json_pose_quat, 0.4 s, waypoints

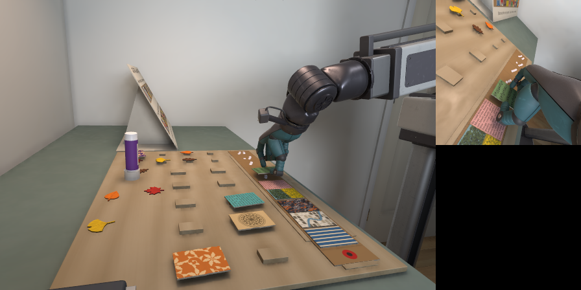R 542 -126 884, 1 3 -100, -13 -99 -4, 17, tips 17 22 105, 17 74 106, 7 33 76, -8 30 69, -17 31 61. Base. Camera 880 365 1100, -37 -89 -26, -93 36 5
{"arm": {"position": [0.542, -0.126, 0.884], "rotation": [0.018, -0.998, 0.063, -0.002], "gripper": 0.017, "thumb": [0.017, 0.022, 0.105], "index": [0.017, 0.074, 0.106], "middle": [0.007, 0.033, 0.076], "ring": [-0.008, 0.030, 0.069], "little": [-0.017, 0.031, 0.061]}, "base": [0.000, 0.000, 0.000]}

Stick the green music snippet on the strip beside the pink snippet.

{"arm": {"position": [0.544, -0.124, 0.871], "rotation": [0.017, -0.997, 0.069, -0.003], "gripper": 0.002, "thumb": [0.016, 0.025, 0.104], "index": [0.018, 0.070, 0.104], "ring": [-0.008, 0.029, 0.068], "little": [-0.017, 0.031, 0.062]}}
